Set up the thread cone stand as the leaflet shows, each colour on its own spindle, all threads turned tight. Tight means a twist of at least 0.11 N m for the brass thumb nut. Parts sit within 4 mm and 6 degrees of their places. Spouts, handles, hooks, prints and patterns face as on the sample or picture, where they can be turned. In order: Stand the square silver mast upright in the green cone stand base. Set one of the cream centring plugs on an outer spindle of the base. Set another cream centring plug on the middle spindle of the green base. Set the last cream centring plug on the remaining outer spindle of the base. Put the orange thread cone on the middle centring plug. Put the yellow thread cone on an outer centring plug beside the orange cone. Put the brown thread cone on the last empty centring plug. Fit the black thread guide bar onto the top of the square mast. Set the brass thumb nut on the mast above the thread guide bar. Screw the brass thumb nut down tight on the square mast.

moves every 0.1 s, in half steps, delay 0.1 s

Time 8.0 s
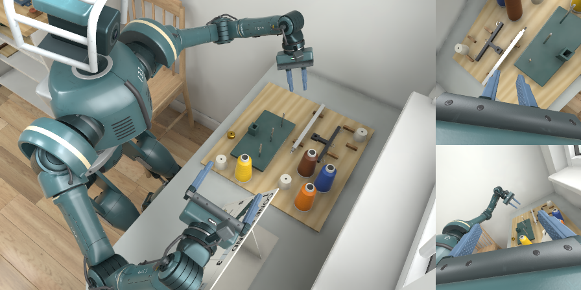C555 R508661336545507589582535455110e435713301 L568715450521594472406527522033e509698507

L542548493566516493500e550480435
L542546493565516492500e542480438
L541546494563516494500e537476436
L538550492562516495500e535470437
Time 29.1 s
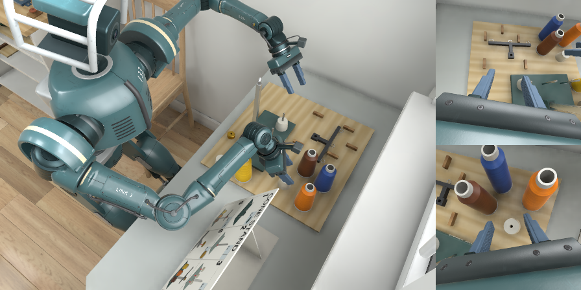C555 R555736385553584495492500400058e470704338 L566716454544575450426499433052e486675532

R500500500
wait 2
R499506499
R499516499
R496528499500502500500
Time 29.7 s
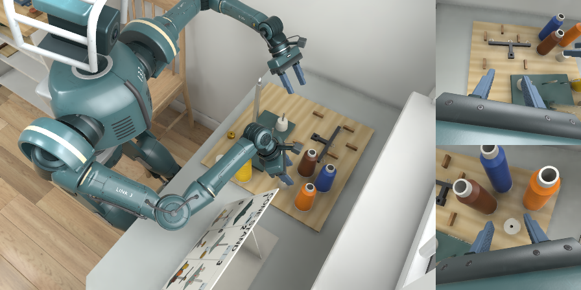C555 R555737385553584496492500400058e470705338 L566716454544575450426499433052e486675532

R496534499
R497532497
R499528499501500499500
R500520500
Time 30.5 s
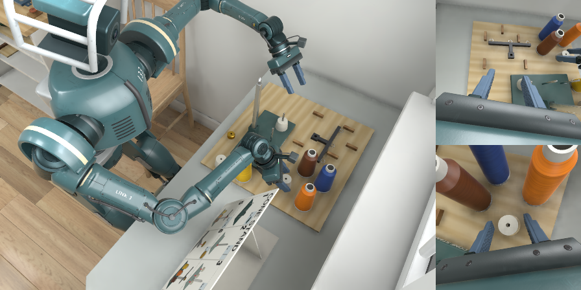C555 R554746385554584496491501400058e468709338 L566716454544575450426499433052e486675532

R500500500500500500496
hold
R500500500500500500497
hold
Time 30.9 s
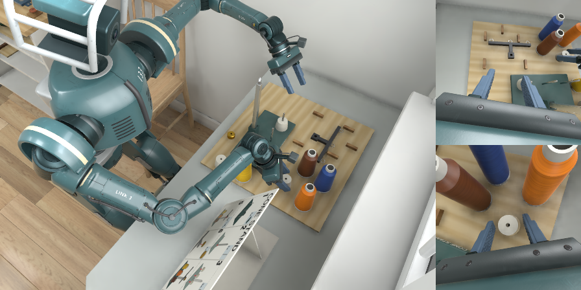C555 R554746385554584496491501400051e468709338 L566716454544575450426499433052e486675532

R500500500500500500497
hold
R500500500500500500497
hold
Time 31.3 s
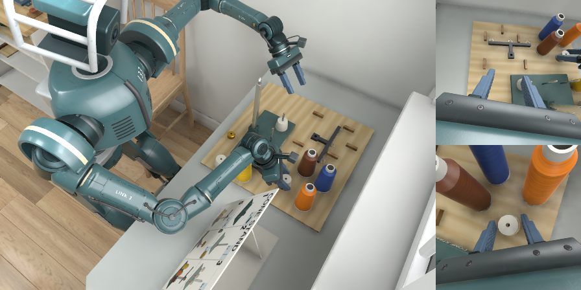C555 R554746385554584496491501400045e468709338 L566716454544575450426499433052e486675532

R500500500500500500497
hold
R500500500500500500497
hold
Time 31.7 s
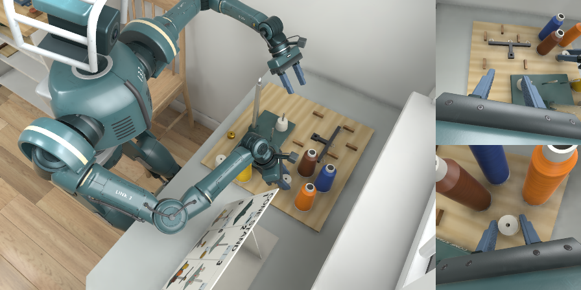C555 R554746385554584496491501400039e468709338 L566716454544575450426499433052e486675532

R500500500500500500497
hold
hold
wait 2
R499490501
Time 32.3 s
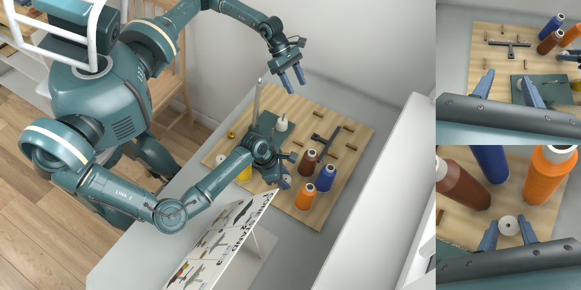C555 R554746385554584496491501400038e468709338 L566716454544575450426499433052e486675532

R499476504500498500500
R499458516500488500500
R495446531500476500500
R493446548500458500500
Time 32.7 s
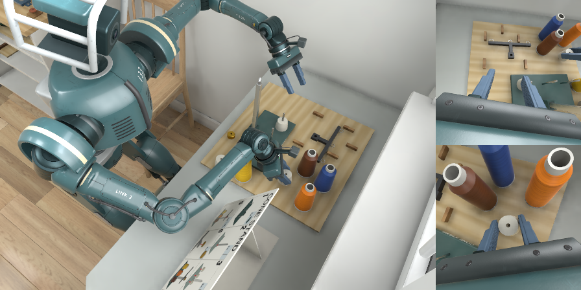C555 R553738388554584501500500400038e469705337 L566716454544575450426499433052e486675532

R491452560500444500500
R488456566500438500500
R485462568500434500500
R484466567501434499500
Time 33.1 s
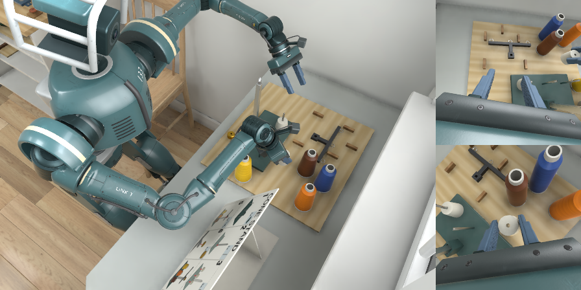C555 R551728402548584524545500411038e472700338 L566716454544575450426499433052e486675532

R485470566501434499500
R485472566500434500500e514482538
R483476566500434500500e514482546
R481482562503438500500e514480549
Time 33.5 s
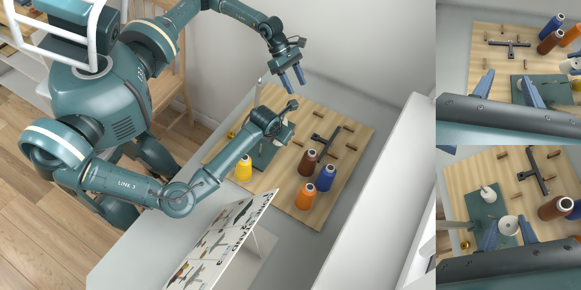C555 R548722417530584545583500443038e475695346 L566716454544575450426499433052e486675532

R482488554501444499500e515478552
R489494541501460499500
R494500527500476500500 L500500500
R496500513500488500500
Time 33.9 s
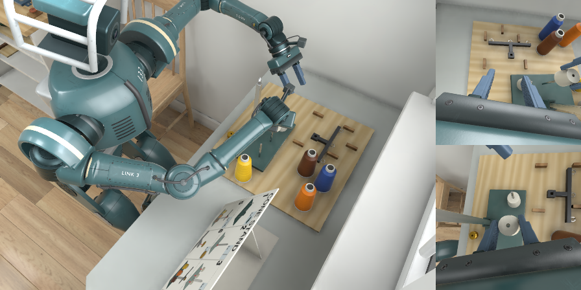C555 R545721426515584553596501472038e477692355 L566716454544575450426499433052e486675532

hold
hold
hold
R500504497499500499500
R500508497
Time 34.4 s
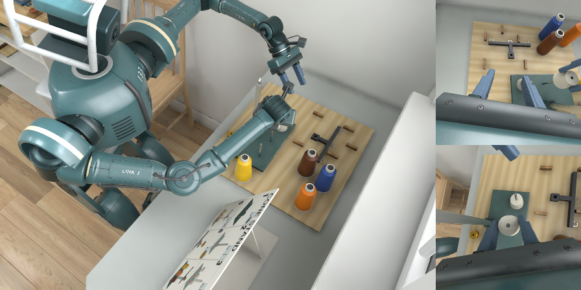C555 R545721427514584553597501474038e477692355 L566715454544575450426499433052e486675532

R501512499497500500500
R501516499
R501522499
R500530497
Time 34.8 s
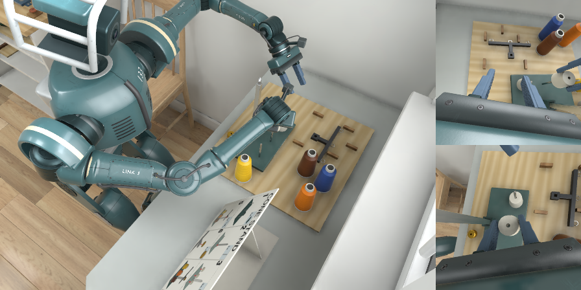C555 R545724427514584552597500474038e477693355 L566716454544575450426499433052e486675532

R499538499
R500546500
R501554499
R501554499
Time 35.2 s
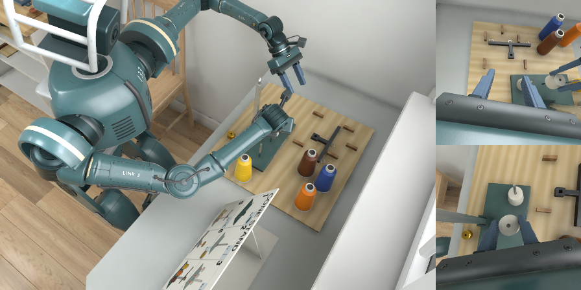C555 R545733427514584552597500474037e476697356 L566716454544575450426499433052e486675532

R501546499499502499497
R500534500
R500522500500500500500
R500512500
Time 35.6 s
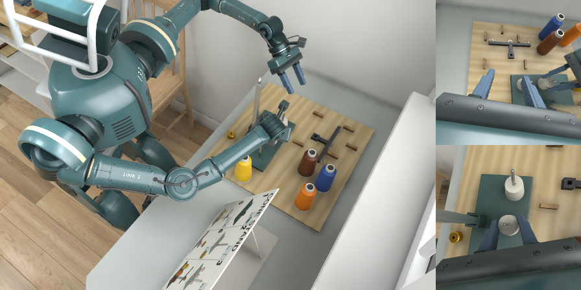C555 R545742426514585551596500473036e474701356 L566715454544575450426499433052e486675532

R500506500
hold
hold
R501506499499500501516
hold
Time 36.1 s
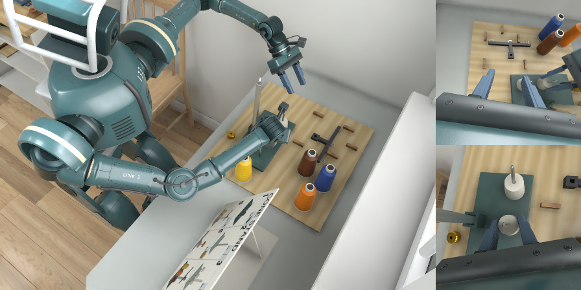C555 R545742426514584552596500474037e474701356 L566715454544575450426499433052e486675532

hold
R499498501
hold
hold
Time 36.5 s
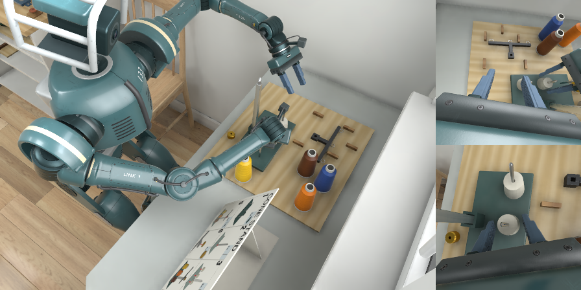C555 R545743426514585551596500474052e474701357 L566715454544575450426499433052e486675532

R498488496500502500500
R493472490501506499506
R478452480501516499500
R461438472501526499500e488512431
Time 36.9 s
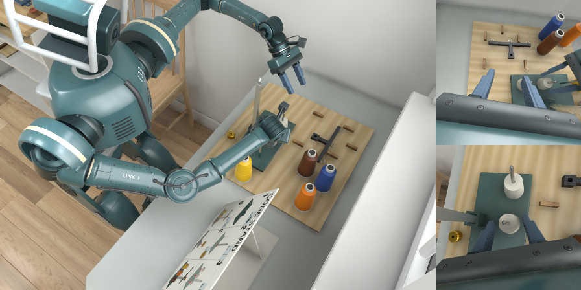C555 R544739425516584551595500470058e474701350 L566716454544575450426499433052e486675532

R444438467503536500500
R431446463503544500500
R418456459504550498500
R408466455504552498500e467524439
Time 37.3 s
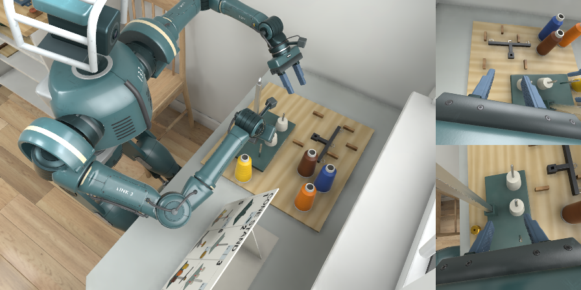C555 R530725417532583546582499443058e468705333 L566716454544575450426499433052e486675532

R406488454503554497500e464532453
R408512455503554497500
R421542462501546499500
R440568471500534500500
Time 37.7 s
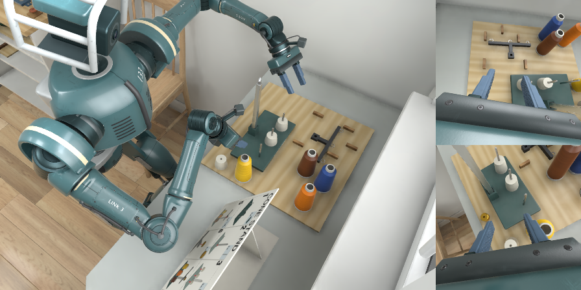C555 R510724408551580532554499416058e459713324 L566715454544575450426499433052e486675532

R463570482500520500500
R481554491500508500500
R491532497
R497512500
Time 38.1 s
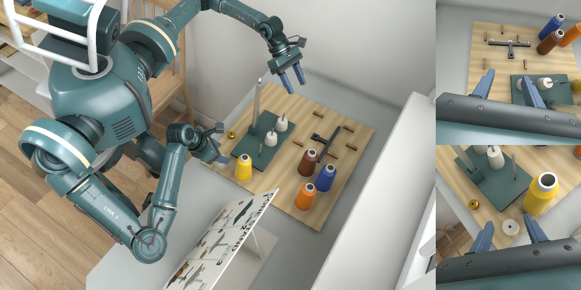C555 R503737404555580525542500409058e453720322 L566715454544575450426499433052e486675532

hold
hold
R501512501
R501524501
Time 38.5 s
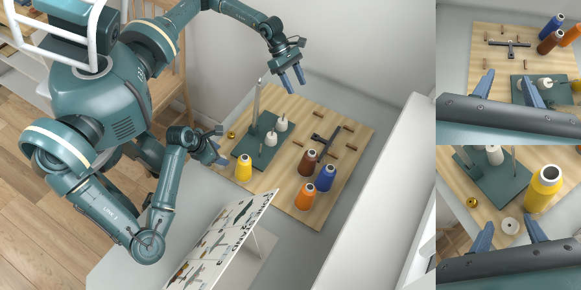C555 R503738404555580525542499409058e452720322 L566715454544575450426499433052e486675532

R501536501503502500500
R501542501
R501534501
R501522501
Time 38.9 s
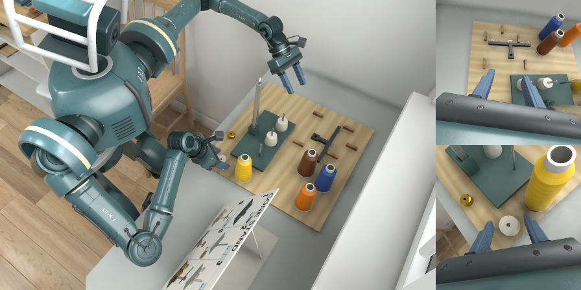C555 R503746404555580525542501409058e449723322 L566715454544575450426499433052e486675532

R500510500
hold
hold
R500500500500498500497
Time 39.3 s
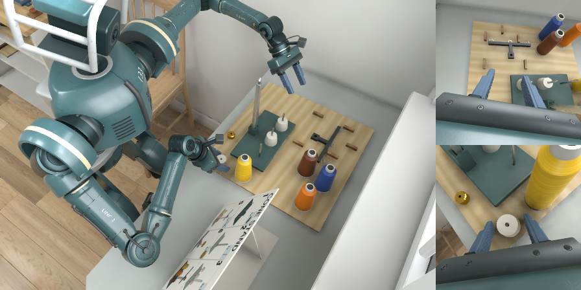C555 R503748405555580526542500409058e448724322 L566715454544575450426499433052e486675532

R500500500500498500496
R500500500500500500497
hold
R500500500500500500497
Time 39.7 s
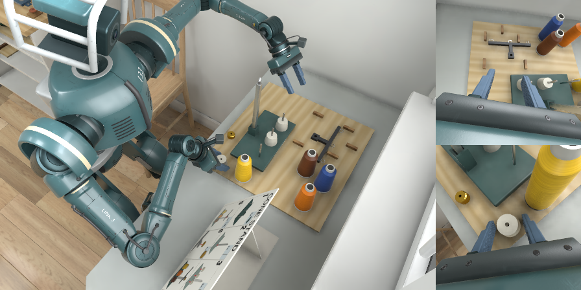C555 R503748405555580526542500409052e448724322 L566716454544575450426499433052e486675532

hold
R500500500500500500497
hold
R500500500500500500497
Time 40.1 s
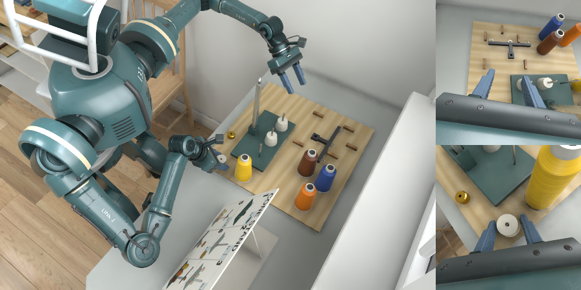C555 R503748405555580526542500409046e448724322 L566716454544575450426499433052e486675532

hold
R500500500500500500497
hold
hold
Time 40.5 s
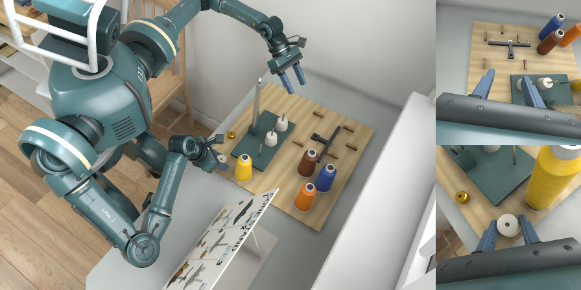C555 R503748405555580526542500409041e448724322 L566716454544575450426499433052e486675532

hold
R500488500
R501474501
R504448501500502500500
R509426503500506500500
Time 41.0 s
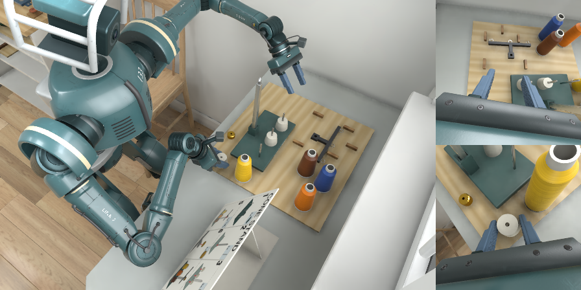C555 R503742405555580526542501409041e451722322 L566716454544575450426499433052e486675532

R521410503500514500500
R536406506500526500500e565442539
R553416508500542500500e575414543
R568434509500554500500e574398550
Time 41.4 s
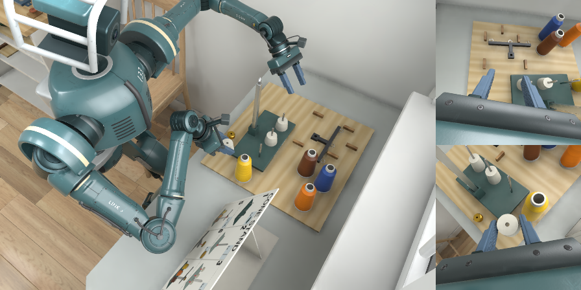C555 R511722406559580514522501403041e465708330 L566715454544575450426499433052e486675532

R575464510500560500500e560402556
R575486510500562500500e548410563
R571506509500560500500e533430567
R567520508500554500500e524446569
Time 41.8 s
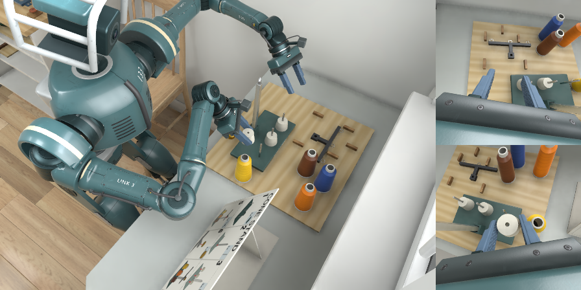C555 R527718407558580486477500403041e476689344 L566715454544575451426499433052e486675532

R548524507501538499500e513466550
R530520503501522499500e507478531
R514512502500510500500e503486517
hold
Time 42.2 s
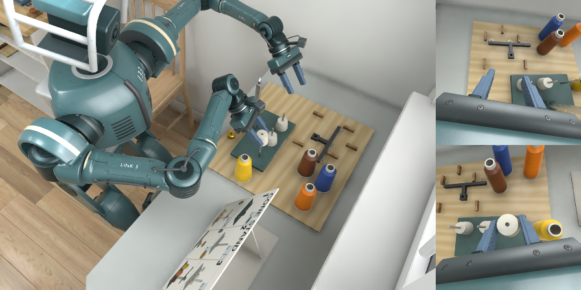C555 R535722408555580474457500410041e478683352 L566716454544575450426499433052e486675532

R500502500
hold
hold
hold
R500504500
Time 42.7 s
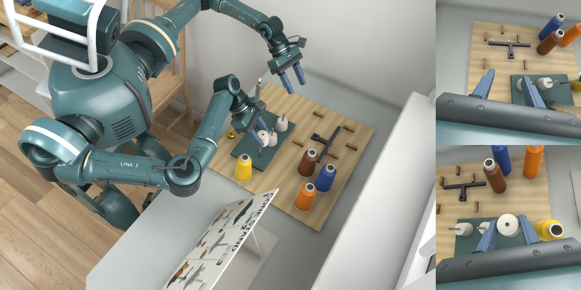C555 R535722408555580474458500409041e478683352 L566716454544575450426499433052e486675532

R500508500
R500512500
R499516499503500500500
R499522499
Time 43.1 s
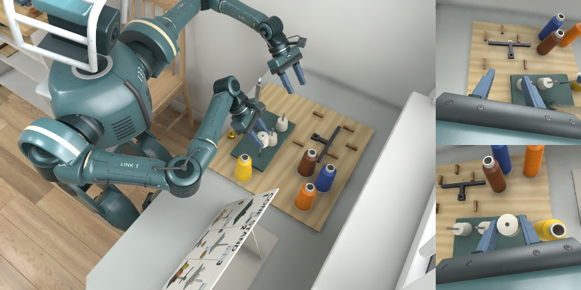C555 R535725408555580475458501409041e478685351 L566716454544575450426499433052e486675532

R500526500500498500500
R500536500
R500546500
R501552499
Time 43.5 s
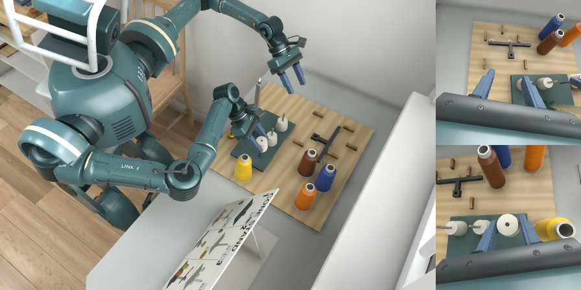C555 R535733408555580476458501409041e477688351 L566716454544575450426499433052e486675532

R500554500
R500548500
R500538500
R500522500
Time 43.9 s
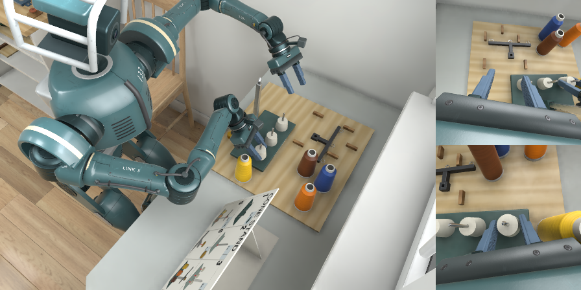C555 R535743408555580476458501409041e476693352 L566716454544575450426499433052e486675532

R500512500
hold
R500504500
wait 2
R500504500500500500511
hold
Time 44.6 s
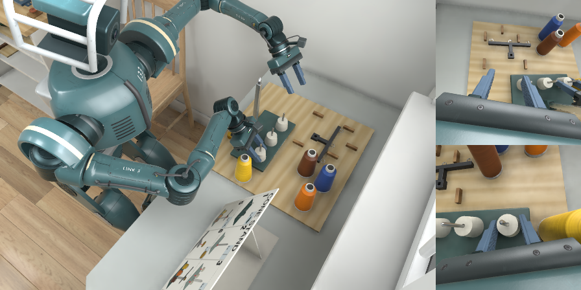C555 R535744408555580476458501409041e476694352 L566715454544575450426499433052e486675532

hold
hold
hold
hold
R496490502
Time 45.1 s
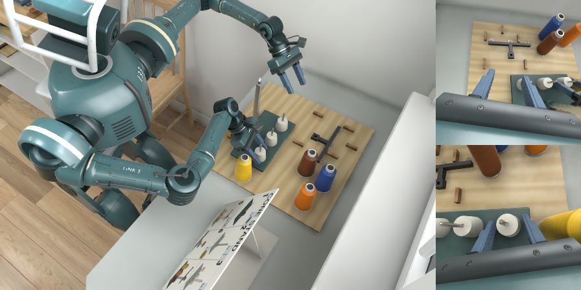C555 R535745408555580476458501409052e476694352 L566716454544575450426499433052e486675532

R493476502
R493458502500502500500
R494442497500502500513
R509434481499504499500
